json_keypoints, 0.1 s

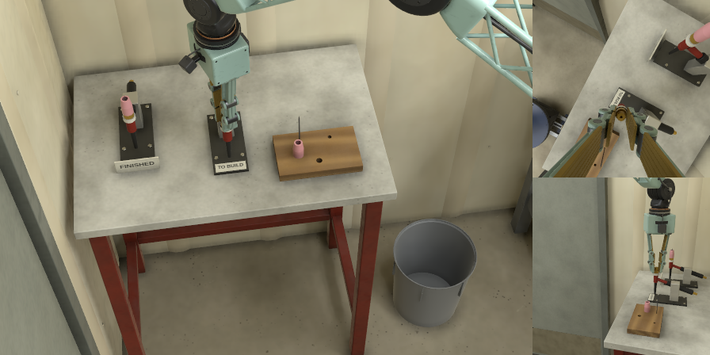R 666 766 163, 0 0 -100, 94 35 0, 22. Camera -609 799 1593, 61 -5 -79, -13 -99 -3
{"arm": {"points": [666.3, 766.5, 283.4, 646.5, 758.9, 163.4, 686.1, 773.8, 163.3]}}

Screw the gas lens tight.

{"arm": {"points": [666.5, 766.5, 283.4, 648.9, 766.2, 163.4, 683.8, 766.6, 163.4]}}
